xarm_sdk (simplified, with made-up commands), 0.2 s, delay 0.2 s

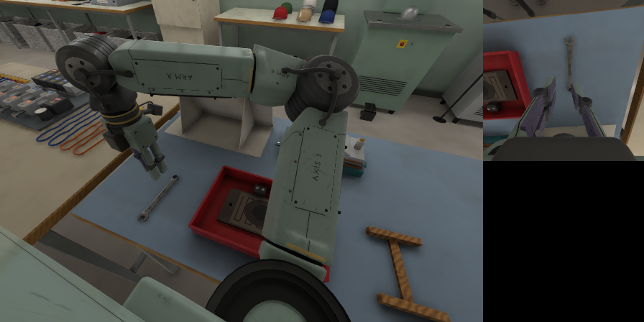R 411 359 987, 0 -1 -100, 4 100 -1, 28. Base. Head 24 48. Camera 228 32 1343, 61 27 -74, 41 -91 0
arm.set_servo_cartesian([410.8, 359.4, 987.0, -179.7, -0.2, 178.0])
arm.set_gripper_position(198)
base.move(0.0, 0.0, 0.0)
head.move(23.9, 47.9)

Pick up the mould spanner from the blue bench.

arm.set_servo_cartesian([406.6, 377.1, 917.8, -180.2, -0.2, 181.0])
base.move(0.0, -0.1, 0.0)
